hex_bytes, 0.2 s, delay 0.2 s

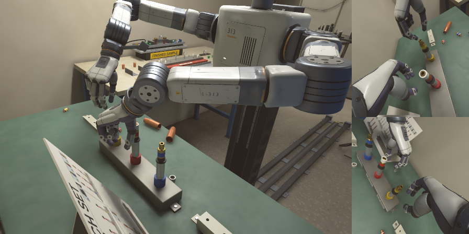R -194 330 677, 0 100 0, -32 0 -95, 30, tips 15 24 124, 24 69 125, 6 69 125, -10 40 66, -21 39 59. L -122 369 518, 0 100 2, 91 1 -42, 30, tips 15 -24 124, 24 -69 126, 6 -69 125, -10 -41 66, -21 -39 59. Base. Camera 502, 3 48 88, 100 -7 0

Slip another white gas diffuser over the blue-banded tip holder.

800800800800800800AFC8008008008008008008008008008008008008008008006C579297A7FE7F4788B0F800800800800800800800800800800800800800800800800800800
